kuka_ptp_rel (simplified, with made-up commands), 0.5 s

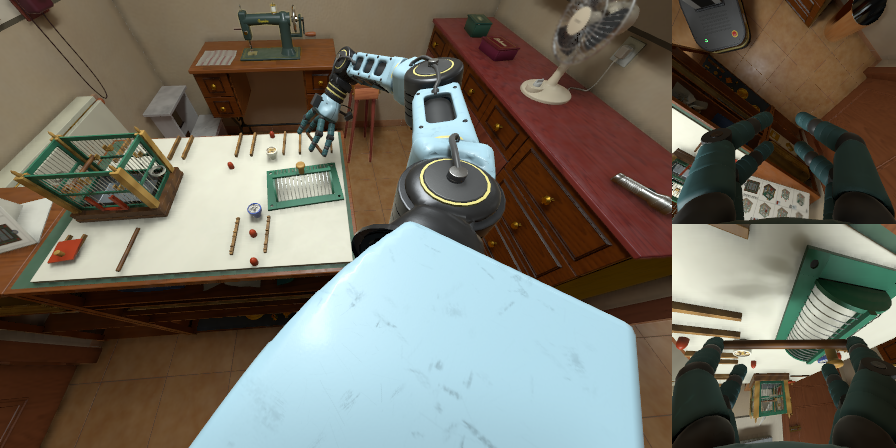R joints 85 76 -101 51 -43 79 0, 481 -529 110, 27 55 -79, -84 54 9, 112, tips 19 -69 129, 19 71 128, -19 52 134, -19 -52 134. L joints 130 49 -120 55 109 -106 -99, 525 440 353, 0 1 -100, 20 98 1, 23, tips 19 19 131, 19 -19 131, -19 -19 131, -19 20 132. Torso joints 736. Base. Head -58 57. Camera 91 -60 562, 29 -46 -84, -84 -54 0

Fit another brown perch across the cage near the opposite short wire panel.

R: PTP_REL {A1 -1.83, A2 1.41, A3 4.55, A4 18.19, A5 9.32, A6 -5.09, A7 -1.30}
R: GRIP(109.7)
R: SET_thumb({thumb_x 0.0, thumb_y 0.1, thumb_z 0.2})
R: SET_middle({middle_x 0.0, middle_y 1.0, middle_z 0.0})
R: SET_ring({ring_x 0.0, ring_y -0.1, ring_z 0.0})
L: GRIP(23.2)
